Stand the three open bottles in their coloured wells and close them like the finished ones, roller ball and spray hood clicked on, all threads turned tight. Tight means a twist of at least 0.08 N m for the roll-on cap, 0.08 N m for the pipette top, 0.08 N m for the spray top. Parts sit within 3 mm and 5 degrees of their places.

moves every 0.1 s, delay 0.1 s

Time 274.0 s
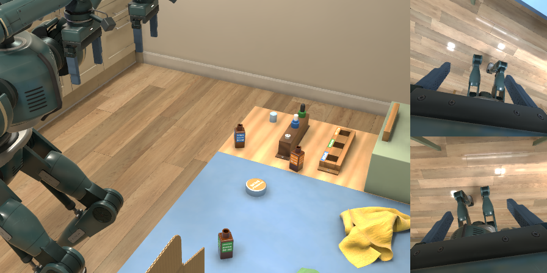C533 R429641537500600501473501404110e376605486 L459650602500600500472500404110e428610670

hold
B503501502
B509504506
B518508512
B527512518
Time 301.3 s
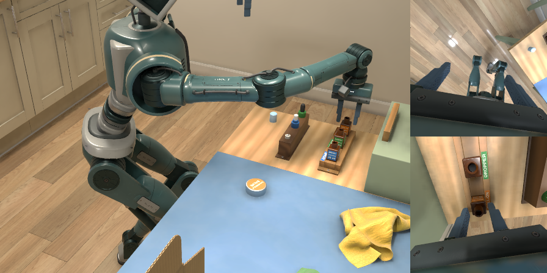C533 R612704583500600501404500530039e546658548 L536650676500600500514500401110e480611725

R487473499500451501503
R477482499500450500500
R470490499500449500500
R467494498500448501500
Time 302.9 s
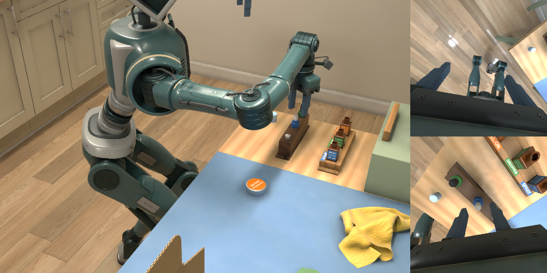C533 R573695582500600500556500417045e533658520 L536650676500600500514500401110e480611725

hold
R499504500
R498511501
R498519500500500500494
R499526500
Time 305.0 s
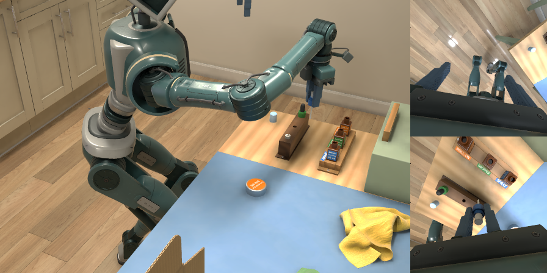C533 R583681568500600501534501406023e530650518 L536650676500600500514500401110e480611725

R528509460499511500500e502503501
R518513474499507499500
R510511487499503499500
hold
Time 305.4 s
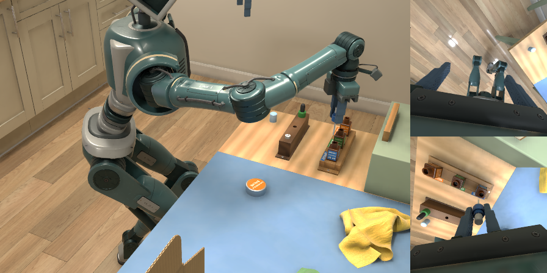C533 R595684551500600501518501402023e530652517 L536650676500600500514500401110e480611725

hold
R500501500
hold
hold
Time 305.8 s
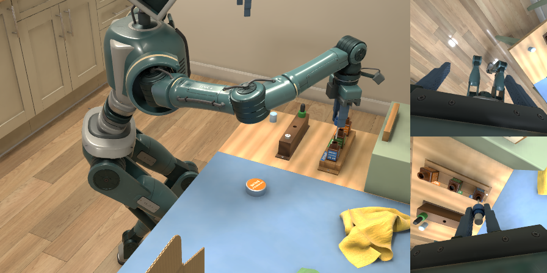C533 R596686550500600501517500402023e530652517 L536650676500600499514500401110e480611725

R499508500
R499518501
R499527500
R500531500
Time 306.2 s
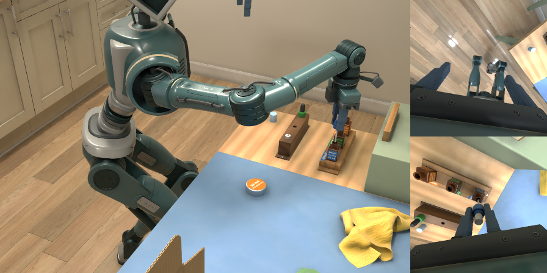C533 R596690550500600500517500401023e530654517 L536650676500600500514500401110e480611725

R500527501
R500519501
R500513500
R500510500500501500500
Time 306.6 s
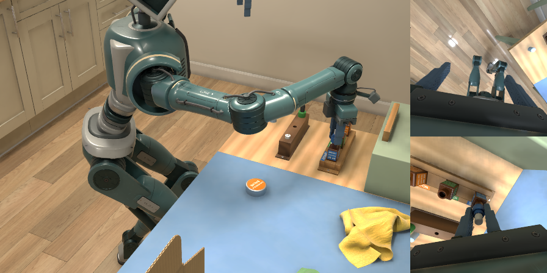C533 R595701550500600501517501401023e529658515 L536650676500600500514500401110e480611725

R500506500500506500500
R500502500500514500500
R500502500500531500500
R500502500500548500500
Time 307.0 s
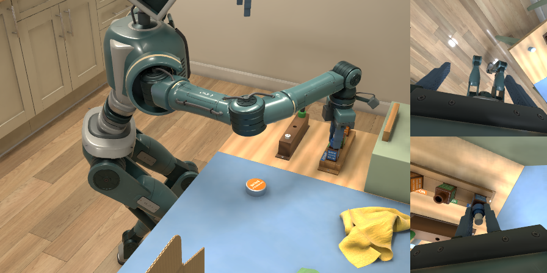C533 R595703550500600501507501400023e529659514 L536650676500600500514500401110e480611725

R500502500500556500500e500498500
R500502501500557500500
R500502501500557500500
R501502500500556500500
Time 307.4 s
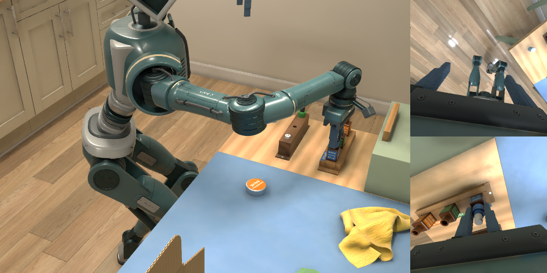C533 R595703550500600501435501424023e529659514 L536650676500600500514500401110e480611725

R501502500500557500500
R500502500499557500500e501497501
R500502500499557500500
R501502500499557500500
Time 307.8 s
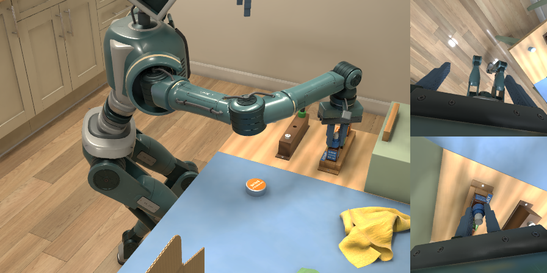C533 R596704550500600501400500498023e529659515 L536650676500600499514500401110e480611725

R501502500499557500500
R500502500499558500500
R500502500500557499500
R500502500500557500500e500497500
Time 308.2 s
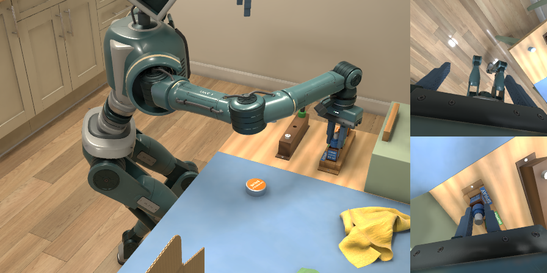C533 R596704550500600501433499574023e529658515 L536650676500600499514500401110e480611725

R500501500500557500500
R500501500499557500500
R500501500500557500500
R500501500500557500500
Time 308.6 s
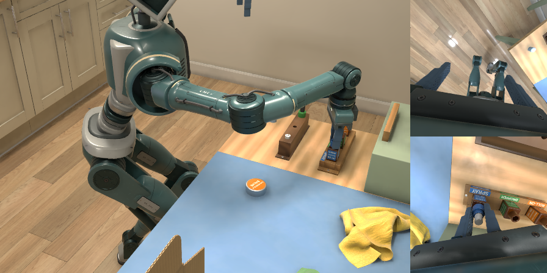C533 R596704550501600501513499599023e529658514 L536650676500600500514500401110e480611725

R500501500500556500500
R500501500500557500500
R500501500500556500500e499495500
R500501500500557500500
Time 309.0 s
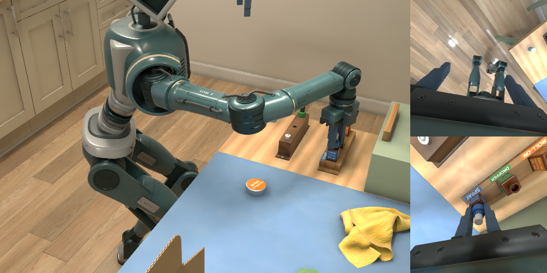C533 R596704550501600501583499555023e529658514 L536650676500600500514500401110e480611725

R500501500500556500500
R500501500500556500500
R500501500500557500500
R500501500500553500500
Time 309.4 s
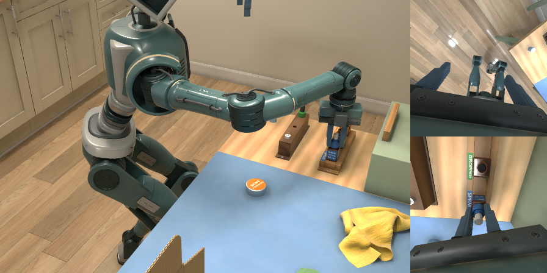C533 R596704550501600500596500474023e529657514 L536650676500600500514500401110e480611725

R500501500500533500500
hold
hold
hold
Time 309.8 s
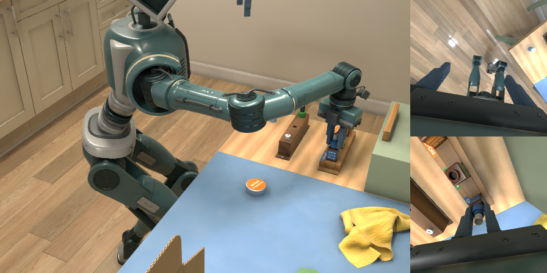C533 R596704550500600500571500430023e529657514 L536650676500600500514500401110e480611725

R500500500500500500510
R500500500500500500508
hold
R500500500
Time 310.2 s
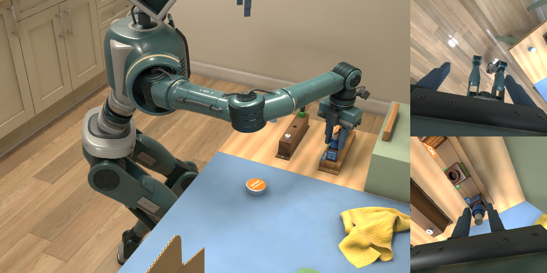C533 R596704550500600500571500430031e529657514 L536650676500600500514500401110e480611725

R500500500501488500500
R500500501501467500500
R500500500500453500500
R500500500500449500500
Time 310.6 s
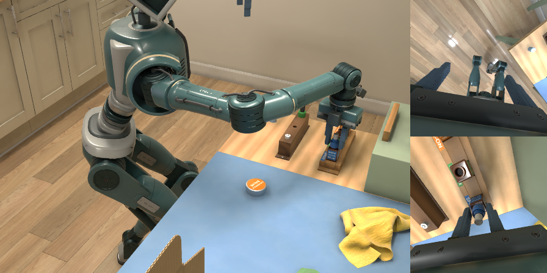C533 R596704550500600501590500456031e529657514 L536650676500600500514500401110e480611725

R501500500500448500500e501499501
R501500500500448500500
R500500500500448500500
R500500500500448500500
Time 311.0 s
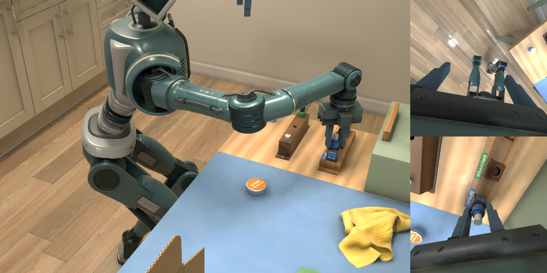C533 R596704550500600501597500524031e529657514 L536650676500600500514500401110e480611725

R500500500500447500500
R500500500500447500500
R500500500500448500500e500498500
R500500500500448500500
